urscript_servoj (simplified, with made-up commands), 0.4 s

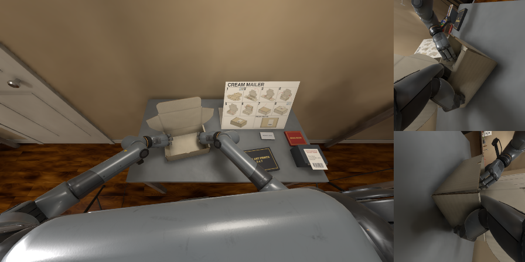R joints -1 22 -31 97 44 -37 -88, 515 -94 803, 64 1 -77, -2 100 0, 4, tips 14 35 123, 24 54 123, 6 56 123, -13 57 120. L joints 9 50 -49 105 58 -24 -60, 493 142 823, 48 -4 -88, -8 99 -9, 11, tips 17 -36 121, 25 -64 124, 6 -63 124, -14 -61 121. Torso joints 784. Base. Head -6 58. Camera 118 -7 1524, 53 -5 -85, -10 -99 0
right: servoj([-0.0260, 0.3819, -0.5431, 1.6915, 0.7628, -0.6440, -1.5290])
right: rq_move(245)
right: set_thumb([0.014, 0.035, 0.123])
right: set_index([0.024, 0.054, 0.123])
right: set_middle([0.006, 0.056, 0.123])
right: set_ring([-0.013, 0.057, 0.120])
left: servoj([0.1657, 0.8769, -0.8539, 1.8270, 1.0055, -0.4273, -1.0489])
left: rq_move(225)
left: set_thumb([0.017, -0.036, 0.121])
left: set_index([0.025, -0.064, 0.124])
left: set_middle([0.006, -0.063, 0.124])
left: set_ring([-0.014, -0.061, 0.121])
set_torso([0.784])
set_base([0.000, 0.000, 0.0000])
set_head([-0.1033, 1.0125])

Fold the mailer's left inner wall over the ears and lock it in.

right: servoj([-0.0217, 0.3887, -0.5421, 1.6803, 0.7899, -0.6356, -1.5438])
right: rq_move(255)
right: set_thumb([0.023, 0.064, 0.110])
right: set_index([0.023, 0.045, 0.119])
right: set_middle([0.006, 0.052, 0.121])
right: set_ring([-0.013, 0.052, 0.118])
left: servoj([0.0526, 0.7723, -0.7885, 1.8109, 0.6871, -0.4179, -0.9700])
left: rq_move(255)
left: set_thumb([0.020, -0.053, 0.115])
left: set_index([0.024, -0.048, 0.119])
left: set_middle([0.006, -0.054, 0.121])
left: set_ring([-0.014, -0.057, 0.119])
set_base([0.000, 0.000, 0.0007])
